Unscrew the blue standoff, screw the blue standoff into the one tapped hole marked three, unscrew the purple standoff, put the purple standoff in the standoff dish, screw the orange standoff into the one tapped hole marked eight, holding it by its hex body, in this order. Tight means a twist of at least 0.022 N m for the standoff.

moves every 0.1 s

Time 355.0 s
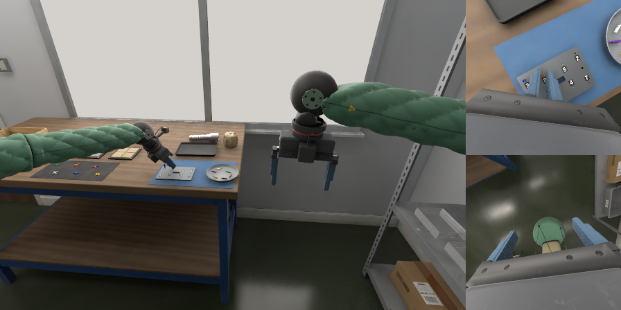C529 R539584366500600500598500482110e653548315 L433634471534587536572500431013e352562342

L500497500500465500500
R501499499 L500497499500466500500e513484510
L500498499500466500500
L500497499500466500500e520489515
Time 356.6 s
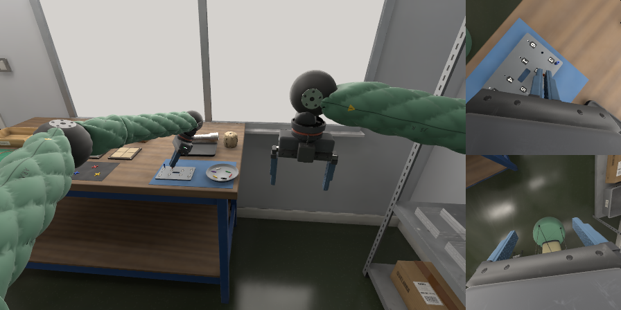C529 R538584365500600500598500482110e652548315 L432633470455587478456500590005e400559368

L501498498500491500500
L500498498
L500498498500508501500
L500498499500528500500
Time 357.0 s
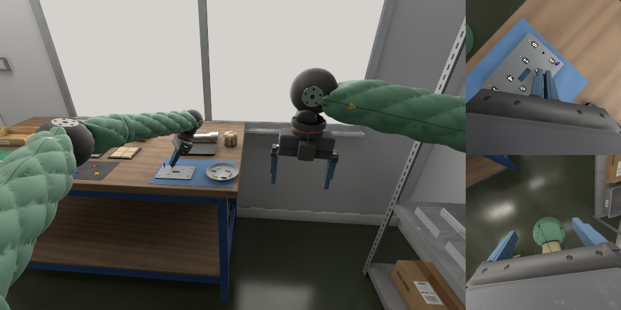C529 R538583365500600500598500482110e652547315 L432633470453586481462500593004e402558369

L500498500500547500500e477490492
L499499500500555500500
L500499500499557500500e464492485
L500499500499557499500
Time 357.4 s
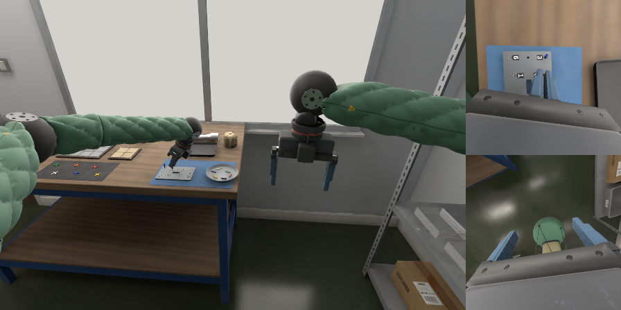C529 R538585365500600500598500482110e652548315 L432634471454586520540500592004e385553362

L501499500499557499500e461496480
L501499500500557500500
L501499499499555501500e465506479
L501499499499551500500e472501482
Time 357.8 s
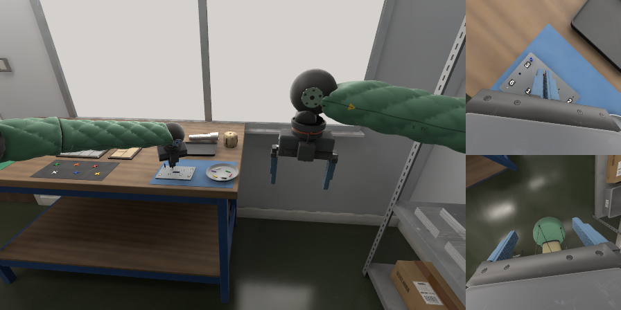C529 R539584366500600500598500482110e652548315 L432633471483587547594500533004e365551351

L501499499500546500500
L501499499500542500500e485505489
L500499499500537500500
L500499499500535500500
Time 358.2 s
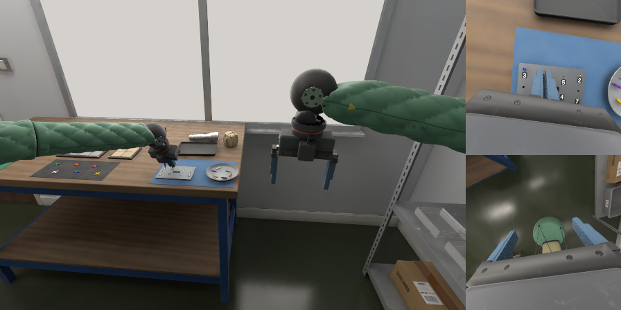C529 R539584366500600500598500482110e653548315 L433633471513587548597500474004e356550344

L500499499500534500500
L500499499500533501500e503516504
L501499499500533501500e505524506
L501499499500534500500e508537507
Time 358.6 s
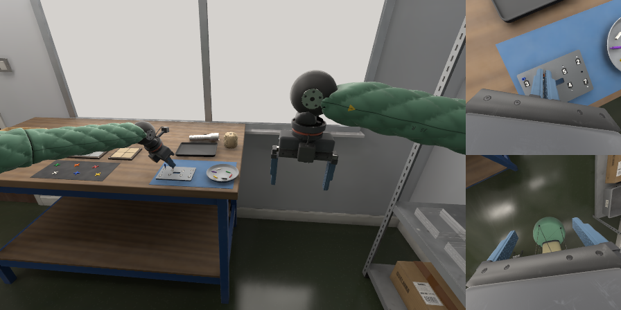C529 R539584366500600500598500482110e653548315 L433634471534587536573500431004e353558342

L501499498500536499500e512548509
L501499498501538500500e518549511
L501499498501539500500e528540519
L501499498500543500500
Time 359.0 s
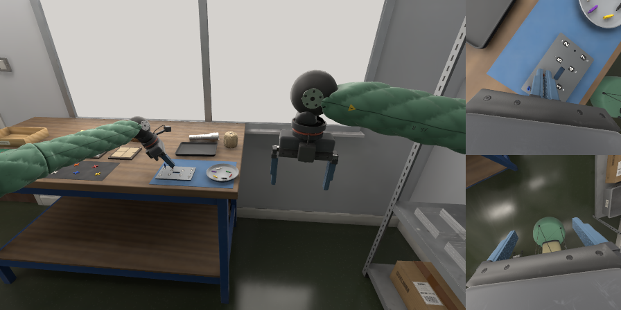C529 R539584366500600500598500482110e653548315 L433633470548587512525500403004e357574345

L501499499500545500500
L501499498500548500500
L501499498500550500500e568501539
L501499498501541500500
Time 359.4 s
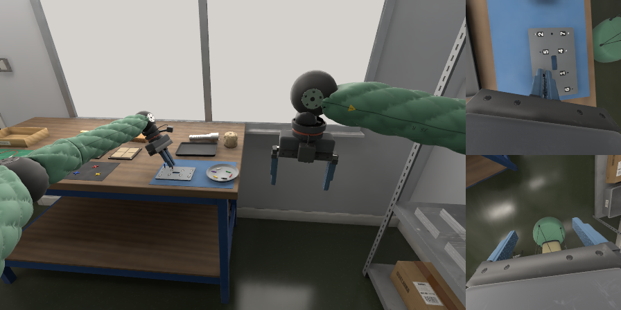C529 R539584366500600500598500482110e653548315 L433633470545586477456500410004e376577357

L501499498501522500500
hold
L500499498
L501499498
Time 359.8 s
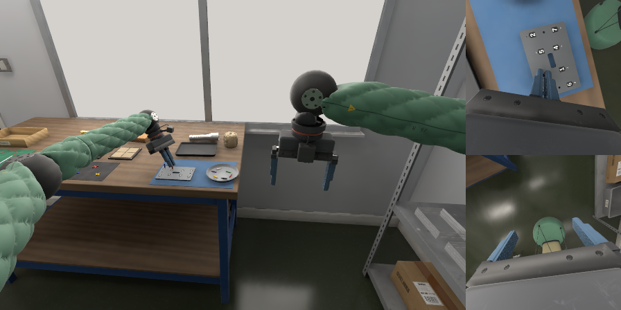C529 R539584365500600500598500481110e652548315 L433633470543586473446501416004e382576360

R501499499 L501499498500500501510
L501499498500500501509
hold
hold
